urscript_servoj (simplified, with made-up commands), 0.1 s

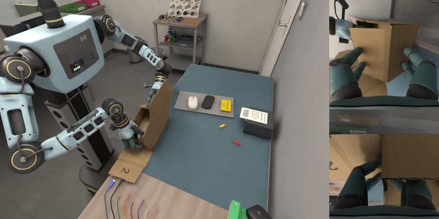R joints 24 39 -57 123 24 -90 -29, 399 -122 822, 34 1 -94, -3 100 0, 0, tips 18 -4 129, 19 10 128, -19 7 128, -19 -7 128. L joints 12 50 -35 113 92 -55 -61, 396 77 879, 8 -81 -58, -2 58 -82, 84, tips 19 48 131, 19 -52 131, -19 -51 131, -19 50 131. Torso joints 713. Base. Camera 725 -505 1467, -32 67 -67, 92 38 -6
right: servoj([0.4188, 0.6838, -0.9925, 2.1478, 0.4264, -1.5742, -0.5068])
right: rq_move(255)
right: set_thumb([0.018, -0.004, 0.129])
right: set_index([0.019, 0.010, 0.128])
right: set_middle([-0.019, 0.007, 0.128])
right: set_ring([-0.019, -0.007, 0.128])
left: servoj([0.2150, 0.8743, -0.6147, 1.9793, 1.5991, -0.9555, -1.0655])
left: rq_move(64)
left: set_thumb([0.019, 0.048, 0.131])
left: set_index([0.019, -0.052, 0.131])
left: set_middle([-0.019, -0.051, 0.131])
left: set_ring([-0.019, 0.050, 0.131])
set_torso([0.713])
set_base([0.000, 0.000, 0.0000])

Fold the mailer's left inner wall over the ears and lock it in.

right: servoj([0.4117, 0.6854, -1.0002, 2.1377, 0.4091, -1.5530, -0.5051])
right: set_thumb([0.017, 0.001, 0.127])
right: set_index([0.019, -0.001, 0.124])
right: set_middle([-0.019, -0.001, 0.124])
right: set_ring([-0.019, 0.002, 0.124])
left: servoj([0.2773, 0.8837, -0.7083, 2.0965, 1.2281, -0.9560, -0.7466])
left: rq_move(85)
left: set_thumb([0.019, 0.043, 0.131])
left: set_index([0.019, -0.048, 0.131])
left: set_middle([-0.019, -0.046, 0.131])
left: set_ring([-0.019, 0.046, 0.131])
set_base([0.000, 0.000, 0.0001])
